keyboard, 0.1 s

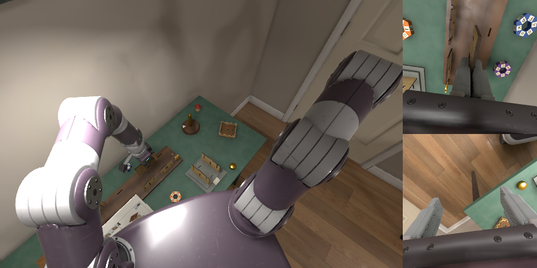R 380 702 368, 0 100 0, -94 0 -34, 94. L -250 804 360, -1 100 2, -75 -2 66, 8. Base. Camera 1751, 0 84 54, 100 0 0

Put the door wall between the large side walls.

L> d21 r11 s1 x8
